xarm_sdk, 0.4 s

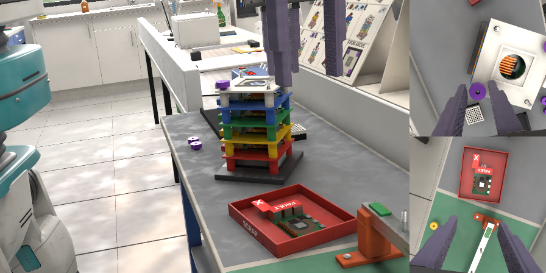R 601 -265 248, 0 0 -100, 91 42 0, 64. L 599 67 193, 0 0 -100, -100 -6 0, 33. Base. Camera 510 -901 379, -7 95 -30, 99 4 -11
right.set_servo_cartesian([600.9, -265.0, 248.4, 179.8, 0.0, 114.8])
right.set_gripper_position(423)
left.set_servo_cartesian([599.4, 67.2, 193.3, 179.9, 0.0, -86.7])
left.set_gripper_position(222)
base.move(0.0, 0.0, 0.0)

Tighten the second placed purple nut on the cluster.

right.set_servo_cartesian([600.9, -265.1, 248.6, 179.9, 0.0, 114.8])
left.set_servo_cartesian([599.3, 67.2, 193.2, 179.9, 0.1, -87.5])
left.set_gripper_position(113)
